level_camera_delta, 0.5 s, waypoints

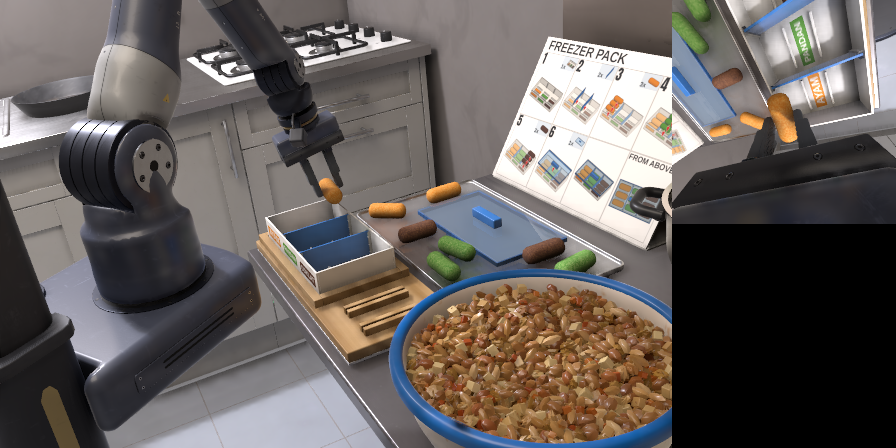R -81 466 1153, 21 97 9, -93 23 -28, 29. Base. Camera 1347, -6 43 90, 99 14 0

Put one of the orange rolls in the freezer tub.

R488511498499487497491 B500500500
